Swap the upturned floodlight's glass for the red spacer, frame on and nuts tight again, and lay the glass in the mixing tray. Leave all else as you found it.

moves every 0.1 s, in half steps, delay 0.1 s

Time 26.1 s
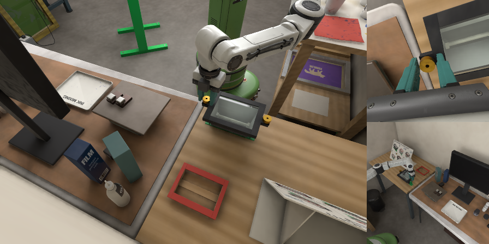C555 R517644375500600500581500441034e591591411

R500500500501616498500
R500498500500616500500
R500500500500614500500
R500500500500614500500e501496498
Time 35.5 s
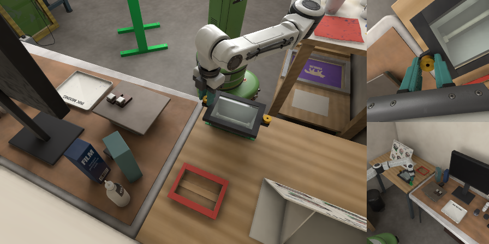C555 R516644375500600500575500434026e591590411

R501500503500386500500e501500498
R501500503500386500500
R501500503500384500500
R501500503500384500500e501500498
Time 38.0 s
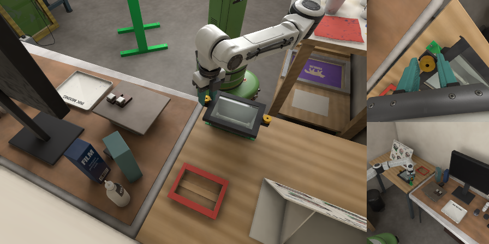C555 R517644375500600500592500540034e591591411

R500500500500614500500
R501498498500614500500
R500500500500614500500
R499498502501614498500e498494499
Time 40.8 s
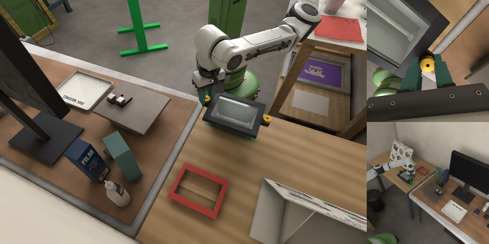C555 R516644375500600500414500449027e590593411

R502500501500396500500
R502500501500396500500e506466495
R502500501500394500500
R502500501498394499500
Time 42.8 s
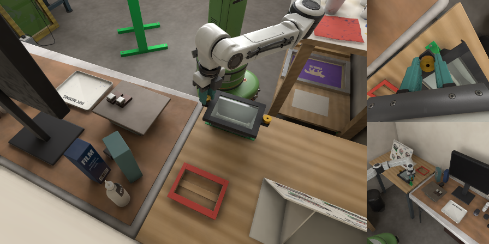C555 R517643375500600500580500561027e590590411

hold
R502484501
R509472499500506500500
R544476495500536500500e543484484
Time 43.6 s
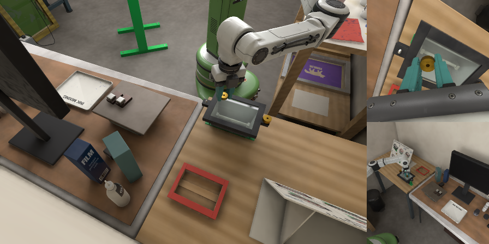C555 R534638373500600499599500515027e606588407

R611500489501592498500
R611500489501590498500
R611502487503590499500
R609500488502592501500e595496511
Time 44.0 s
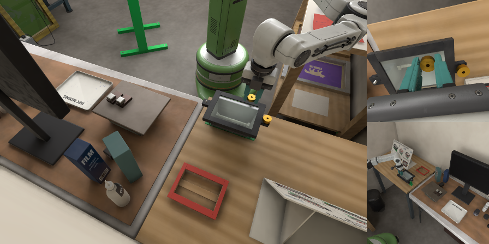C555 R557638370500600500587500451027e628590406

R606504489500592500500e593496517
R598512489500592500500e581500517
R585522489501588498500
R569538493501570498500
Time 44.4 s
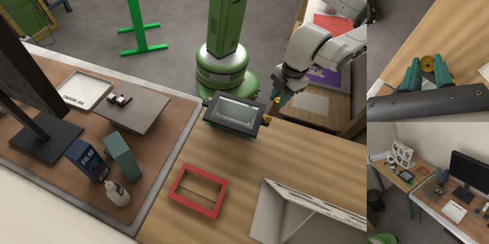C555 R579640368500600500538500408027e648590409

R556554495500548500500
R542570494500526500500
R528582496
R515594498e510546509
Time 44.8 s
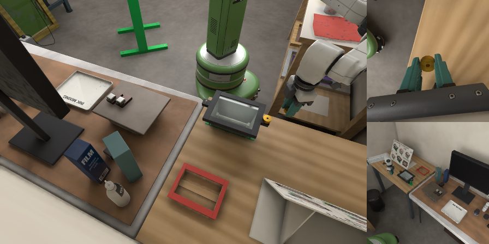C555 R590653366500600500509500400027e657597413

R506598500e500546506
R502578501e498538506
R500550500
R500522500
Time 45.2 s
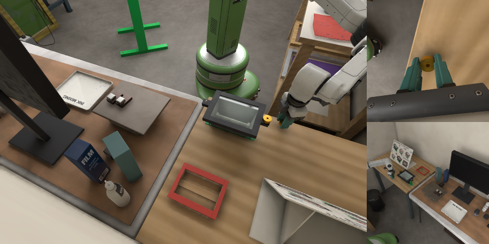C555 R591671366500600500509500400027e658606414

hold
hold
R500500500500500500515
hold
hold
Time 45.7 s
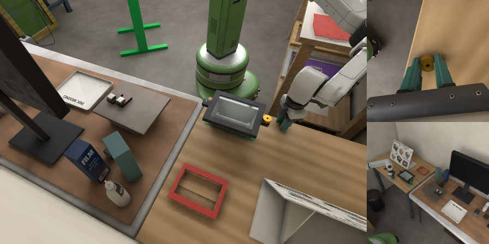C555 R591673366500600500509500400027e658608414

hold
hold
hold
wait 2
R497450501
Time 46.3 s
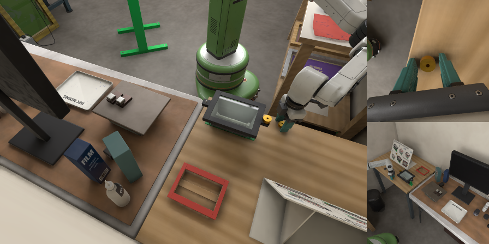C555 R591673366500600500509500400042e658608414

R497404501
R500382500e508434494
R500386500e504436495
R493390496e494440494
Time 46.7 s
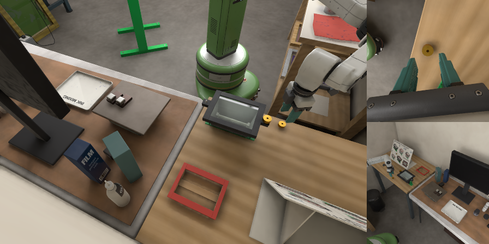C555 R591654366500600500509500400042e659600413

R483404493500504500504e482446490
R476428488500524500500
R471450485500548500500
R471466485500574500500
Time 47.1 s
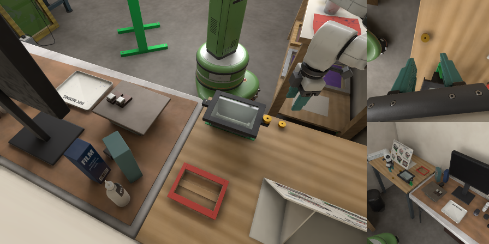C555 R588636364500600500497500400046e656589412

R471478485501594498500e464486489
R471486485501604498500e467486492
R467490483500604500500e463490490
R466494483500604500500e459494489
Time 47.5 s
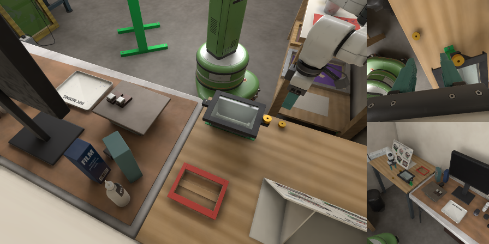C555 R581632361500600500435500424046e648585409

R462494480500606500500e455490490
R460498479500606500500e454494492
R460500479500606500500e451498491
R460502479500606500500e452498493
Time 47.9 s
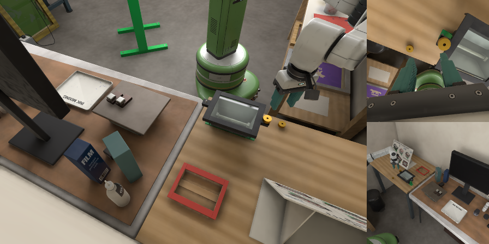C555 R573631357501600500400501491046e639584407

R464510480500600500500e459502498
R473536485500574500500
R480558490499544502500
R489562494499520502500
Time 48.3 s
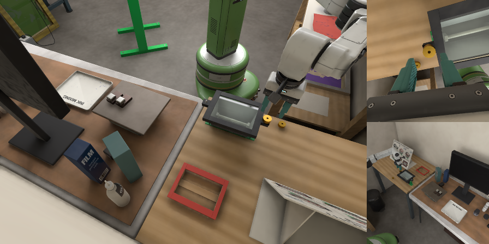C555 R567636353501600500414500550046e629585406

R496548499
R500524500
R502508501
hold
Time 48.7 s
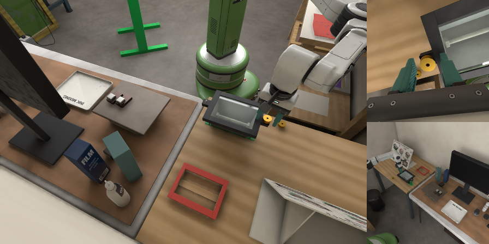C555 R566645352500600500416500555046e629591406

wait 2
R498500499500498500460
R498500499500498500460
R500500500500500500460
hold
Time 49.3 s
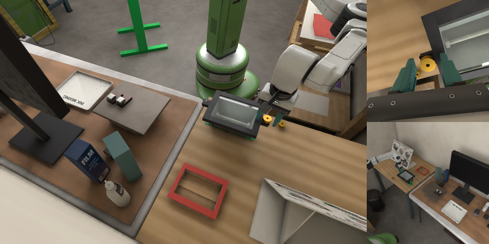C555 R566645352500600500416500554046e628591406

hold
R499500502500500500464
hold
hold
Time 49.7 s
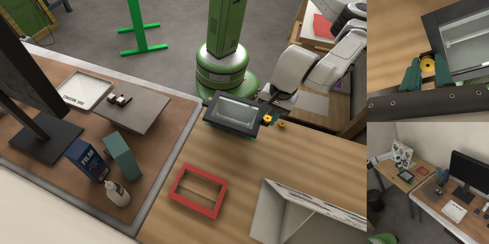C555 R566645352500600500416500554027e629591406

R500500500498492499500
R500500500498452499500
R500500500500410500500
R500500500500390500500e500494500
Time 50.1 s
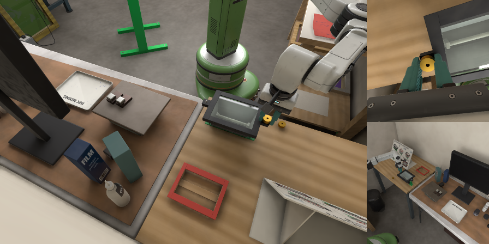C555 R566645352500600500409500542027e629591406

R500498500500386500500
R502500501500386500500
R502500501500386500500
R502500501500384500500e503498499
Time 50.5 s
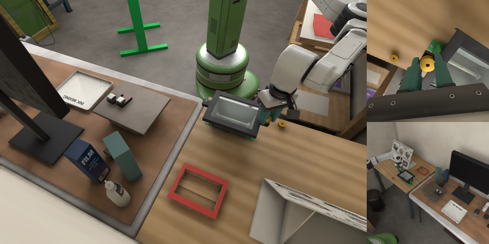C555 R566645352500600500407500463027e629591406

R502500501500384500500
R502500501500386500500
R502498501500386500500e502502501
R502500501500384500500
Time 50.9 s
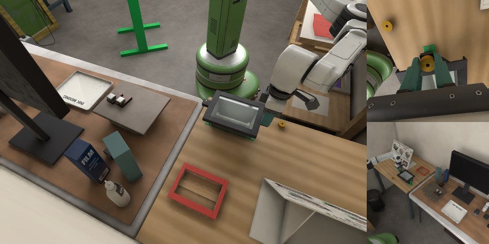C555 R565645352500600500465500406027e628592406

R502500501498384499500
R504500501498386499500e504496499
R503498503500386500500
R503498503500384500500
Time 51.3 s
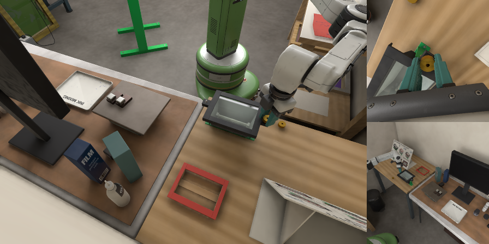C555 R565645352500600500546500411027e628592406

R503498503500384500500
R501498503500386500500e500502500
R501500503502386501500
R501500503502386501500
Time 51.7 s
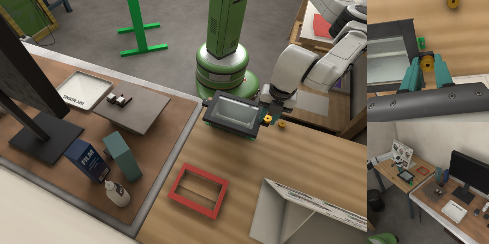C555 R566644352500600499597500474026e628593406

R501498503500386500500e500502500
R501500503500386500500
R501500503499384502500e503500499
R501500503499384502500
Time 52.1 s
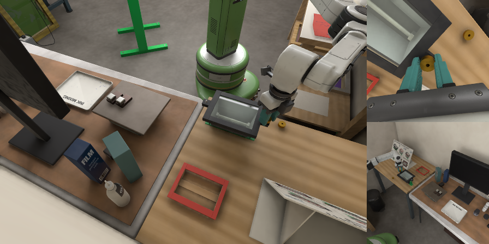C555 R566644352501600499584500554026e628593406

R501498503499386502500
R499498502500386500500e503502503
R499498502500386500510
R499498502499386502508
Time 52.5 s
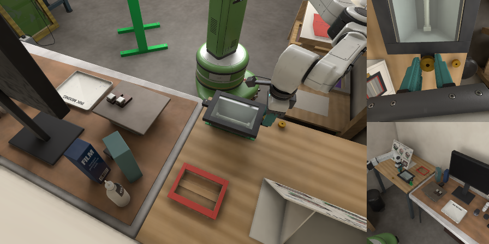C555 R566644352501600500516500599026e628594406

R499500502499392502500e501504498
R499500502500430500500
hold
hold
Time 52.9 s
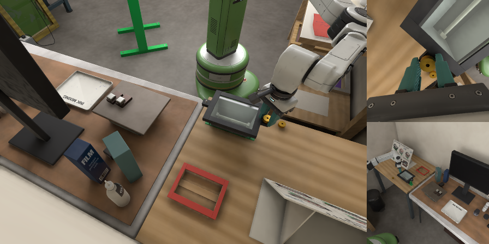C555 R566645352500600500448500585034e628595406

R500498500
hold
hold
R500500500500546500500
R500500500500592500500
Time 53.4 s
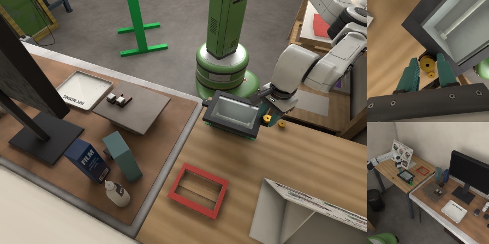C555 R566644352500600500447500585034e628594406

R500500500500612500500e504494501
R500500500500614500500
R500498500500616500500
R500500500501616498500
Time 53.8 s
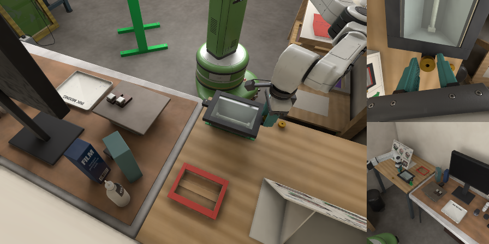C555 R566644352500600500517500598034e628594406

R499498502501614498500e498494499
R499500502500614500500
R502500501500614500500e503490499
R500498500500614500500
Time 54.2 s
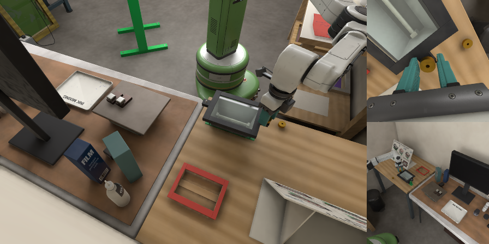C555 R566644353500600500585500553034e628593406

R500496500500614500500
R500500500501614498500
R500500500501614498500e496494499
R500500500500616500500
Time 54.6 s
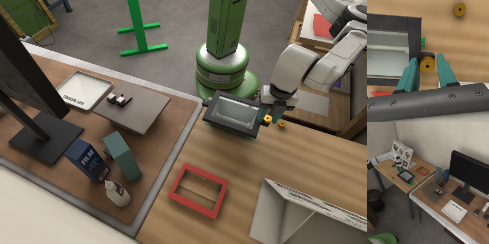C555 R566644352500600499596500473034e629593406

R502498501500616500500
R500500500500614500500e502498501
R497500501501614498500
R500500500501614498500
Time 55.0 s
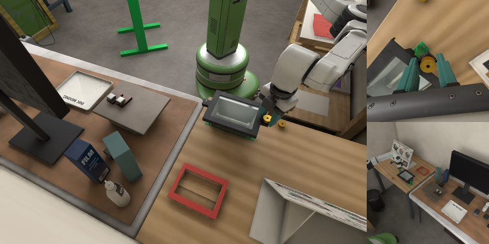C555 R566644352500600499544499410034e629592406

R500500500501614498500e500496500
R500498500500614500500
R500498500502616501500
R500498500502616501500e502496501
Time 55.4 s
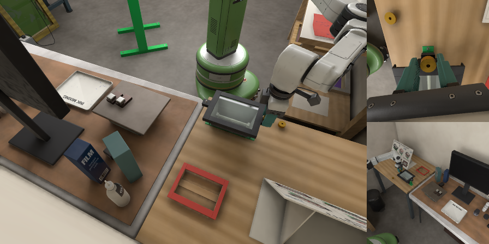C555 R566644352500600499464500407034e628591406

R500500500500614500500
R500500500498614499500
R499500502500614500500e503496499
R499498502501614498465
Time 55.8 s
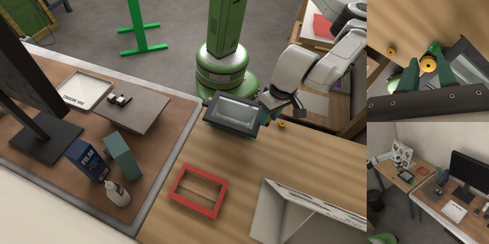C555 R566644352500600500406500465034e629591406

R500498500500614500500
R500500500500600500500
R502500501500522500500e503496499
R500498500500438500500
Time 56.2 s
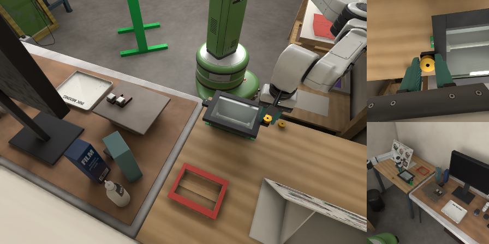C555 R566644353500600500409500542027e629591406

R500498500500394500500
R500498500500384500500e500500500
R500498500500384500500
R502498501500386500500
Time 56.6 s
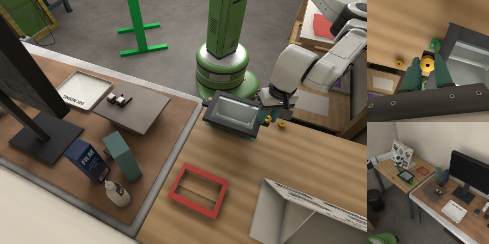C555 R566644353500600500401500483026e628591406

R502498501500386500500e504502501
R502498501498386499500
R502498501498386499500
R502498501498384499500e504498499
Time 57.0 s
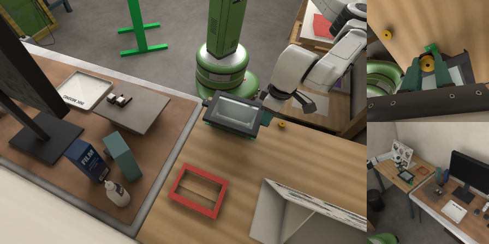C555 R565644352500600500446500416026e628591406

R502498501500384500500
R504498501500386500500
R504498501500386500500e506502502
R503498503500384500500
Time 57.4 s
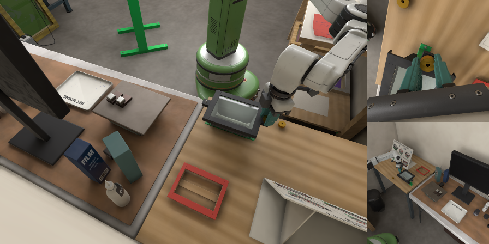C555 R565644352500600500526500403026e628592406

R501498503500384500500e504500501
R501498503500386500500
R502498501500386500500e502500501
R502498501500386500500
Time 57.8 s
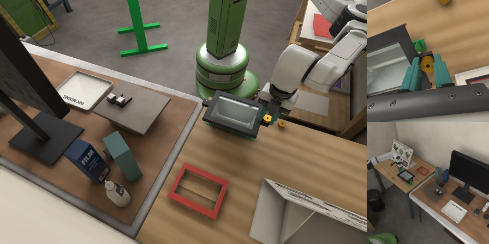C555 R566644352500600500589500455025e628593406

R502498501500386500500
R502498501500384500500e502502501
R502498501500384500500
R502498501500386500500e504498501
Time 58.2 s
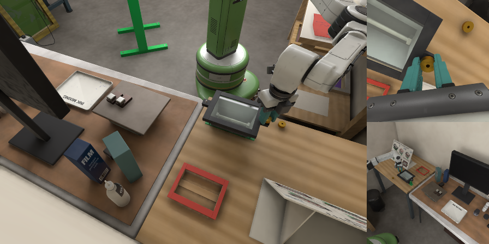C555 R566644352500600500593500536025e628593406

R502498501498386499500
R502498501498384499500
R502498501498384499500
R502498501498386499510e504502501
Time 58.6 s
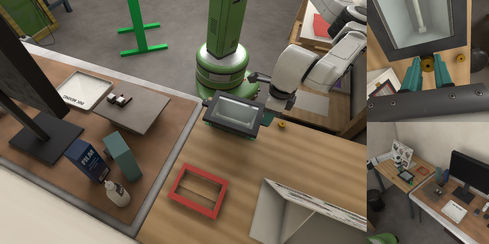C555 R566644352500600500536500593025e628594406

R502498501498386499509
R501498503498392499500e506500502
R501498503498432499500
R501498503498474499500
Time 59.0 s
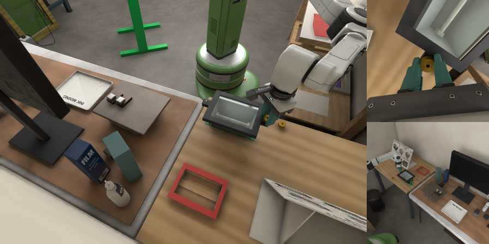C555 R566644352500600500457500590025e628594406

hold
R500500500500500500500
hold
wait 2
R500500500500546500500
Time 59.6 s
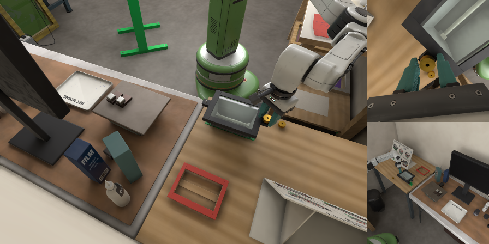C555 R566644353500600500447500585034e628594406

R500500500500592500500
R500498500500614500500e504494501
R500498500500614500500
R500498500500614500500
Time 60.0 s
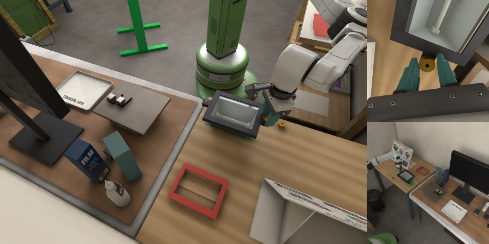C555 R566644353500600500497500600034e628594406

R500502500501614498500e502494501
R500498500501616498500
R500498500501614498500
R500498500502614501500
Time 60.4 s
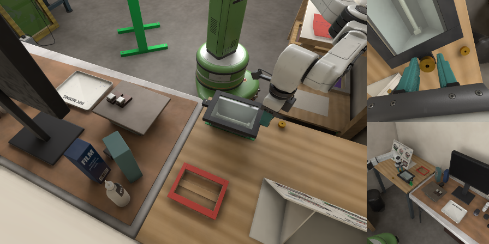C555 R566644352501600499572500569034e628593406

R499500502502614501500e504496501
R500500500500614500500
R500498500500616500500
R500500500500616500500e502496501
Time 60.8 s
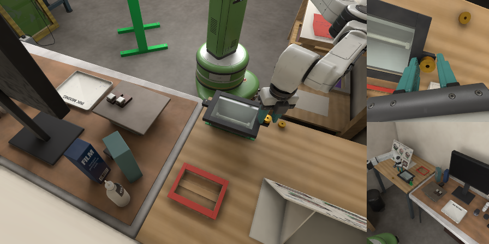C555 R566644352500600500600500494034e628593406

R500500500500614500500
R500498500501614498500
R500500500501614498500e498494499
R499498502500614500500
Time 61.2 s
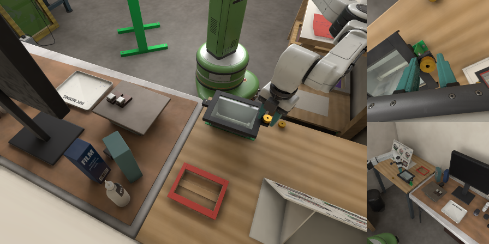C555 R566644352500600500562500422034e628592406

R502498501500614500500
R500498500500616500500
R500500500500616500500e503494499
R499500502500614500500
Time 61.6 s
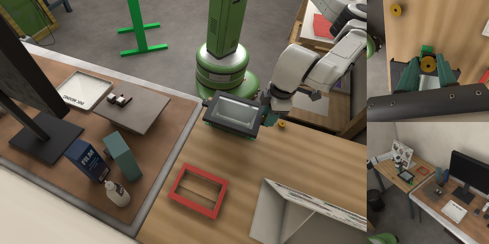C555 R566644352500600500483500401034e628592406

R500498500500614500500
R498500499500614500500e499494497
R500500500501614498500
R500498500500614500500
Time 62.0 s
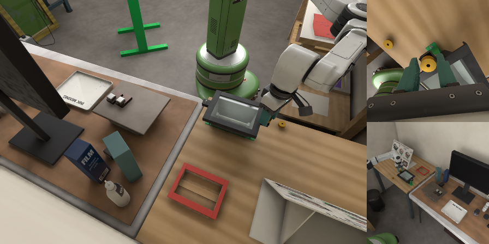C555 R566644352500600500416500446034e629591406

R500500500500616500466
R500500500500616500500e503498499
R499498502500600500500
R500498500500522500500
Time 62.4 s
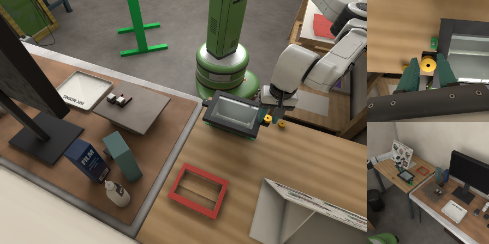C555 R566644352500600500404500527034e629591406

R500500500500436500500
R500500500500394500500e500500500
R500500500500386500500
R500500500500384500500
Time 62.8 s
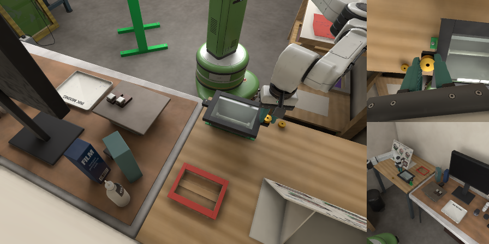C555 R566644353500600500400500504025e628591406

R502500501500384500500e503498499
R502500501500386500500
R502500501498386499500
R502500501498384499500
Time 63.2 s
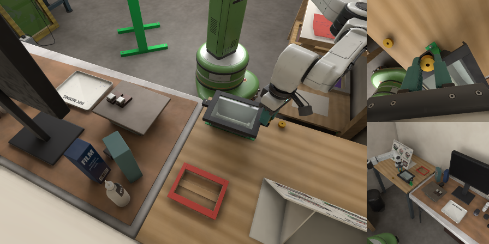C555 R565644352500600500430500429025e628591406

R502500501498384499500e504498499
R502500501498386499500
R504500501498386499500
R504500501498386499500
